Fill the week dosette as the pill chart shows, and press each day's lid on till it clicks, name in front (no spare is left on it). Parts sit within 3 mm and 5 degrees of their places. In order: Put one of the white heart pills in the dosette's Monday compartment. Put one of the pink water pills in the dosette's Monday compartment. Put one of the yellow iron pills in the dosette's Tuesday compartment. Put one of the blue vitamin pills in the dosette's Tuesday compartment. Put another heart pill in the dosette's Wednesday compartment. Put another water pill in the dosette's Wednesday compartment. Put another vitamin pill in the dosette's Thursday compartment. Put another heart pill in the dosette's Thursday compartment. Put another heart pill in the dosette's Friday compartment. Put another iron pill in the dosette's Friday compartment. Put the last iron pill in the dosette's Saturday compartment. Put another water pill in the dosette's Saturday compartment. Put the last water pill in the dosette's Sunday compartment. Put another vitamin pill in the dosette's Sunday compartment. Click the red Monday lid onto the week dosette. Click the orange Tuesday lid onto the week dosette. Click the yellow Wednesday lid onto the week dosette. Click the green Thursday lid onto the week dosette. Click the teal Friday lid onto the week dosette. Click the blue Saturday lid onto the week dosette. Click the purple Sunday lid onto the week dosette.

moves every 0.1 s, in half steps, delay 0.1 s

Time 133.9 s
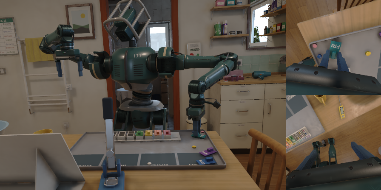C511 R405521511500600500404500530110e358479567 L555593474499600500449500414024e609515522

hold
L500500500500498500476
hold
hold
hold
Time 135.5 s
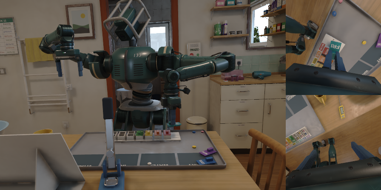C511 R405522511500600500404500530110e358480567 L521578475500600500538500407011e590514493

L378498505502408501500
L377508504499408502500
L380514503499410502500
L398524504499420502500e403514461
L420530504499434502500
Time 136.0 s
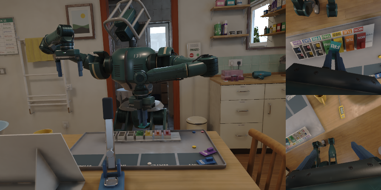C511 R405522511500600500404500530110e358479567 L488579476500600501594500466011e561517476

L453530502499458502500
L478526500499478502500
L494516498
L500506500500498500500
L500500500
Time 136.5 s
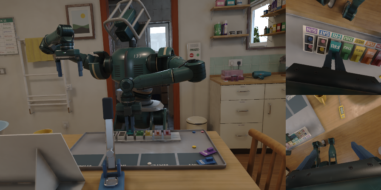C511 R405521511500600500404500530110e358480567 L479586476499600500600501493011e554520474

hold
L500500500
L503508499
L503518499502500501500
L501522498
L501518498
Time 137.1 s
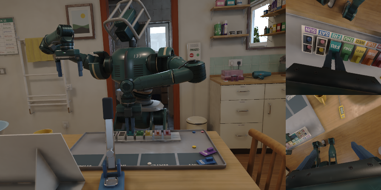C511 R405521511500600500404500530110e358480567 L479588476499600501600501493011e554521474

L501516498
L503514499
L503502499
L503492499
L503490499
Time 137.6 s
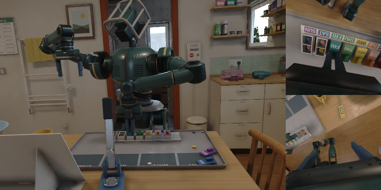C511 R405522511500600500404500530110e358480567 L479588476499600501600501493011e554521474

hold
hold
L500494500
hold
L500500500
L500504500
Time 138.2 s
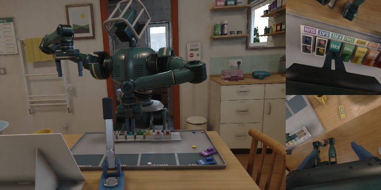C511 R405521511500600500404500530110e358480567 L479588476499600501600501493011e554521474

hold
L500502500500500500513
hold
hold
hold
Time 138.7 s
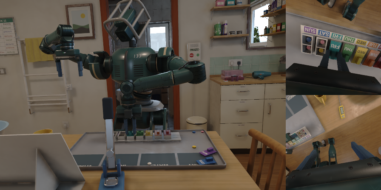C511 R405522511500600500404500530110e358480567 L479588476499600501600501493024e554521474

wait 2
L509476494500490500500
L521454483500478500500
L546446461500464500500
L569452441500450500500
L586466426500438500500e576474527
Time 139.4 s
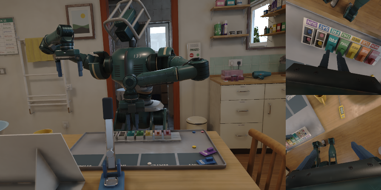C511 R405522511500600500404500530110e358480567 L484581472499600501600501509024e560518475

L594480419500432500500
L594490419500432500500
L595498417501432498500
L597506418501432498500
L597510418500432500500
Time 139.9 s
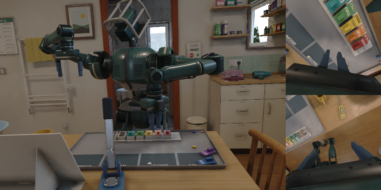C511 R405522511500600500404500530110e358479567 L512575448499600501571500570024e579515485

L595514417498430499500
L594518419498430499500
L594524419498432499500
L592530422498434499500
L578534432498442499500
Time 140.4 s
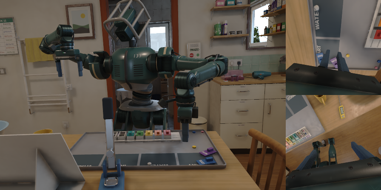C511 R405521511500600500404500530110e358479567 L538581426499600500513500599024e582517487

L560536447498452499500e482508488
L538532465498468499500
L517526482498484499500
L504516493
hold
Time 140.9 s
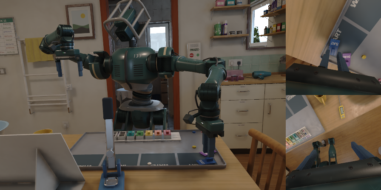C511 R405521511500600500404500530110e358479567 L550588416499600500481500598024e579519485

L498500499500500500500
hold
hold
L499514502
L499526502
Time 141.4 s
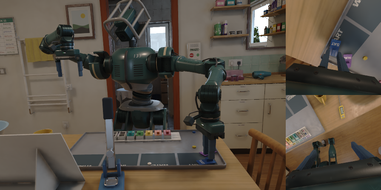C511 R405521511500600500404500530110e358479567 L550589416499600500481500598024e578520485

L500524500
L500512500
L500504500
hold
L500500500500498500476
